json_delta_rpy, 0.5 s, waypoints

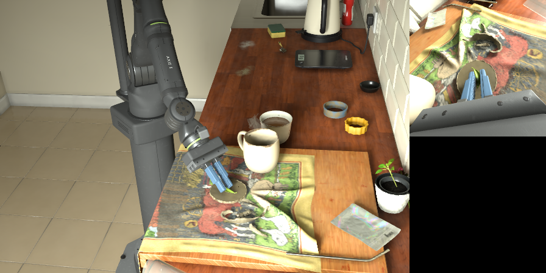R 688 -152 43, 77 6 -64, 8 -100 0, 13. Camera 1564 -779 849, -71 47 -52, 58 81 -6

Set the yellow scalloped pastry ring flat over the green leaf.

{"arm": {"position": {"x": 0.1, "y": 0.0, "z": -0.4}, "rotation": {"roll": 0.0, "pitch": 0.0, "yaw": -0.1}, "grip": 0.43}}
